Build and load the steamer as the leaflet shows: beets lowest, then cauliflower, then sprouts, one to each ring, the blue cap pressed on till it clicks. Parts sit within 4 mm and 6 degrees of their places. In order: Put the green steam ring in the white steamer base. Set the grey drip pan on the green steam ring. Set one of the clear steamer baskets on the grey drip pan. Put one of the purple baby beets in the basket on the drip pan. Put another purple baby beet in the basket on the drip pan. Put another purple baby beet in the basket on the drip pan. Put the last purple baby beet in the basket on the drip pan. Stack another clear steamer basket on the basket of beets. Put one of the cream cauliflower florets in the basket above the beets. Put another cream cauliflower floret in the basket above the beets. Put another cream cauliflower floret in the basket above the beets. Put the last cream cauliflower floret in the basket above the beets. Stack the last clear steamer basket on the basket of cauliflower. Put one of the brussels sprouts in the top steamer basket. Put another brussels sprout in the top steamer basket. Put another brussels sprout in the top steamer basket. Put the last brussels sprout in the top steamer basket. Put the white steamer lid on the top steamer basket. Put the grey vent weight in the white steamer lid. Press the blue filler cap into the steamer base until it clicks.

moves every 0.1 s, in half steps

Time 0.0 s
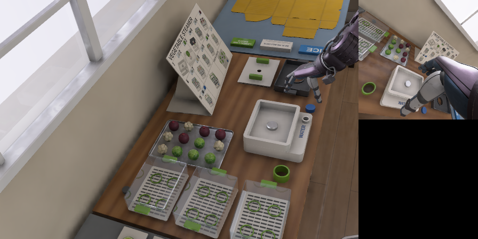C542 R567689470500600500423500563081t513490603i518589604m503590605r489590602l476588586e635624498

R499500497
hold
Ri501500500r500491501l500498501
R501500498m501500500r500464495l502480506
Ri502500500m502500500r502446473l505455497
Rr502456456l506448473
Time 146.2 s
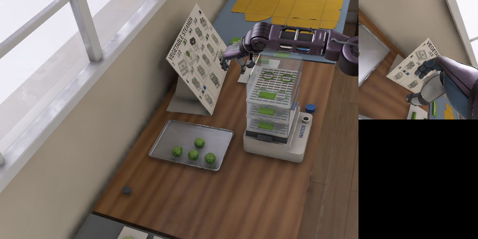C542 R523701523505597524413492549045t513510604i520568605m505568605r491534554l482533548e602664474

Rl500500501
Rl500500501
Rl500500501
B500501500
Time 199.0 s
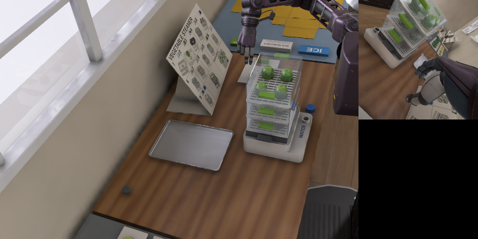C542 R541719565493600499476497403045t512510605i520568605m505568605r492534556l482533550e608689612

R527580568508514491500e550516511
R528580565508514491500e545514507
R529582563507514490500e541516505
R525580552506512492500e531516503
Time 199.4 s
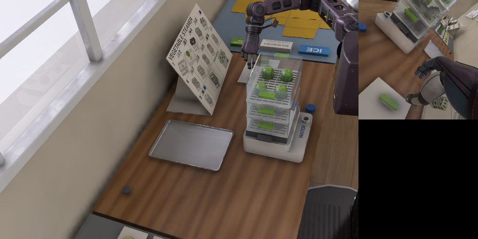C542 R547736580500600504466504406045t512510605i520568605m505568605r492534556l482533550e617693614

R519572537504508495500
R511550520503504497500
R504524506
hold
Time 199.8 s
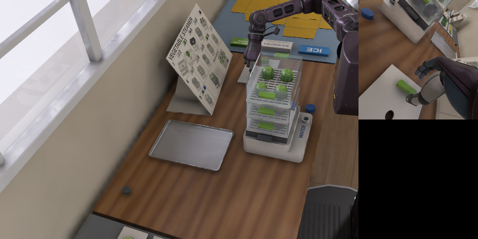C542 R550747585503600506463507408045t512510605i520568605m505568605r492534556l482533550e620695614

hold
hold
R501522498t500505500i500495500m500495500
R501544498
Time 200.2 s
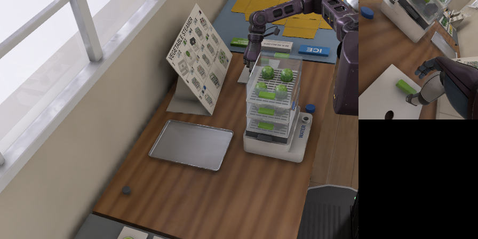C542 R550749585503600506462507408044t512511605i520567605m505567605r492534556l482533550e619695614

R501552498t500505500i500495500m500495500
R499542497t500504500i500495500m500495500
R499524497t500504500
Ri499498500l500500499
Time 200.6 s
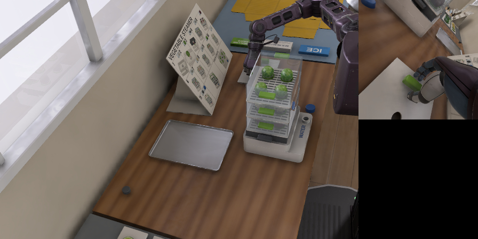C542 R550758585503600506463507408033t513516605i520561605m505561605r492534556l482533550e618698614

R501500498t501508498i499496499m500496498r500500498l500500498
Rt500501500i500499500m500500499r500499500l500499500
Rt500504500i500496500m500495500r500500501
Ri500497501m500497501r500500501l500500501
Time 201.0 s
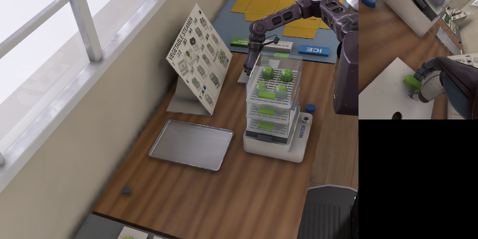C542 R550758585503600506462507408025t513520604i520558605m505558604r492533555l482532550e618698614

Rt500504500i500496500
Rt500504500i500495500m500495500
Rt500504500i500494500m500495500
Rt500504500i500495500m500495500
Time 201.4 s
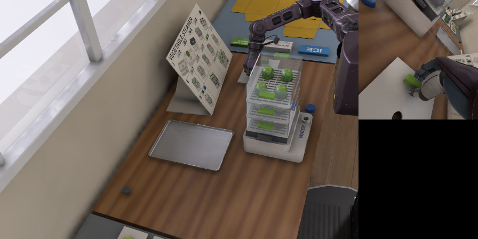C542 R550758585503600506462507408015t513525605i520552605m505552605r492534556l482533550e618698614

Rt499500500i500494500m500495500
Rt500504499i500498499m500498499
Rt501512497i499495498m500496498r500500498l500500498
Rt502520493i499493497m499494496
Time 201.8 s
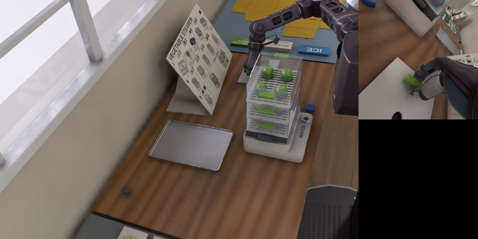C542 R550758585503600506462507408013t513525605i520550605m506550605r492534555l482533550e618698614

Rt502521493i498492497m499492496r500500497l501500498
Ri498490497m499491496l501501498
Ri498490496r500500498
Rr500500498l500500498
Rr500500498l500500498
R501496498
R501476498r500500498l500500498
